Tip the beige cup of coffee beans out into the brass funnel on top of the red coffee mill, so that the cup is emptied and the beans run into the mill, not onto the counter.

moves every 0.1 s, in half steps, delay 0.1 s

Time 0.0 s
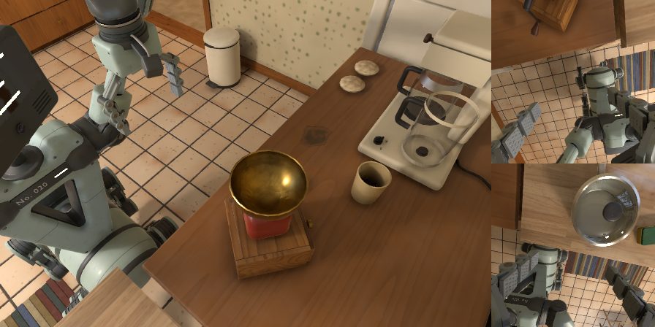C553 R409609254500600500437500422116e333582272 L455604355500600500437500422116e437583428

hold
L511504511498500496500
L528510526493500491500
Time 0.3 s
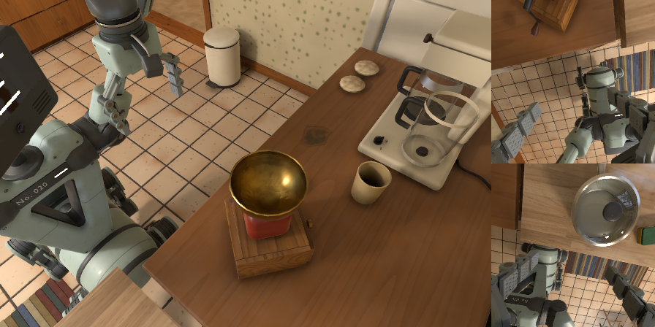C553 R409609254500600500437500422116e333582272 L456605356501600499437500422116e437584429

L550516544489498485500
L567522555484498481500
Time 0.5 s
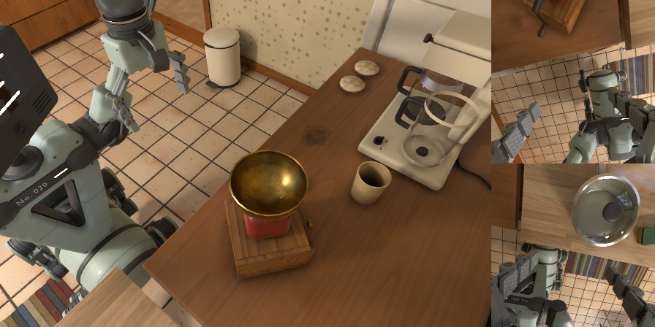C553 R409609254500600500437500422116e333582272 L461606360507600495437501422116e438587435

L577528558484498479500
L583530555484496477500
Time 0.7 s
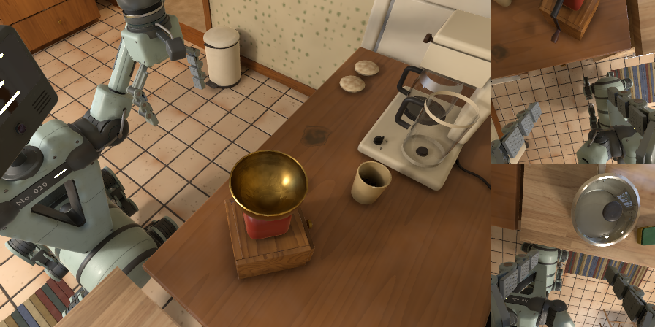C553 R409609254500600500437500422116e333582272 L470610367515598489438500422116e441594444

L588532549484496475500
L592534542484498475500
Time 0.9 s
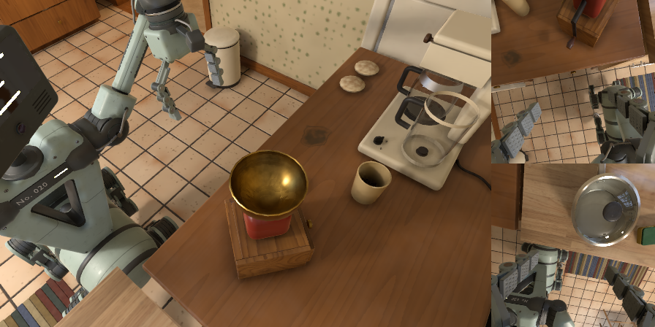C553 R409609254500600500437500422116e333582272 L479613372524596483439501421116e444602451

L595536532484498475500
L596538522482496475500
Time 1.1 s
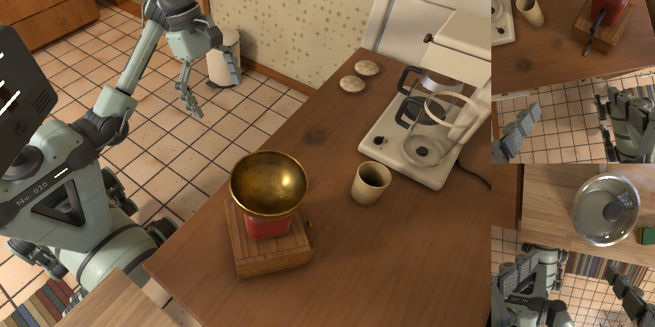C553 R409609254500600500437500422116e333582272 L490617376532592477440501420116e447610456

L597540512482496475500
L598540502484496475500
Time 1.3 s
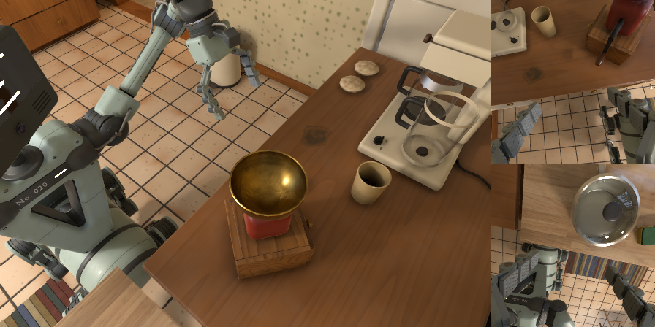C553 R409609254500600500437500422116e333582272 L501622378541587471441501419116e450618460

L597542488484496475500
L594542478484496475500
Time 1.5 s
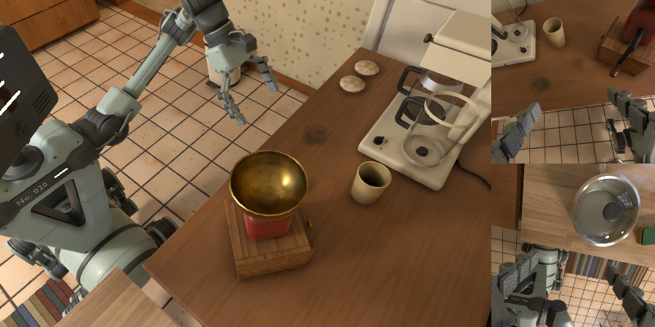C553 R409609254500600500437500422116e333582272 L511626377549581466442501419116e453625462

L592542468482496473500
L589542460482498473500
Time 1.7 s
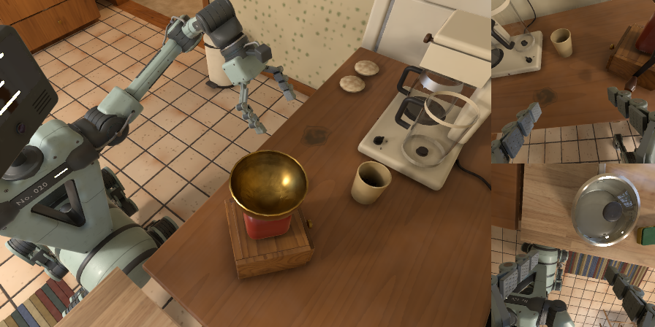C553 R409609254500600500437500422116e333582272 L522631374556573462443501418116e455631462

L586542453482498475500
L582540447482496475500
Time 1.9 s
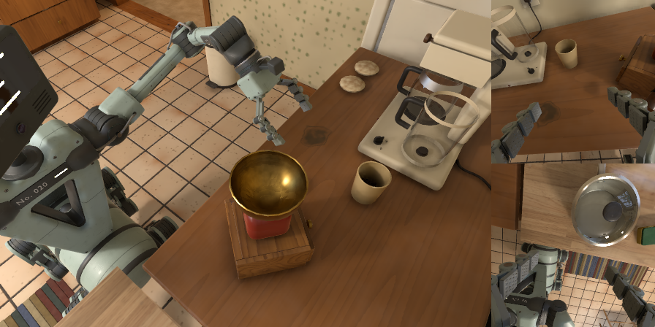C553 R409609254500600500437500422116e333582272 L531636369563565458444501417116e457634462

L576536443482496477500
L568532444484498479500e518496480
